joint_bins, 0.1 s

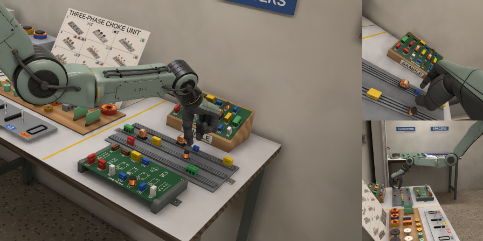R joints -6 29 61 14 -54 -22, 760 125 62, 3 1 -100, 92 39 3, 11, tips 19 35 149, 21 78 151, 8 52 89, -13 48 79. Torso joints 747. Base. Camera 213 -753 628, 44 78 -45, 89 -43 12

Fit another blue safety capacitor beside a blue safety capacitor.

128 130 122 129 132 127 23 128 128 128 128 128 128 128 128 128 128 128 128 128 128 128 128
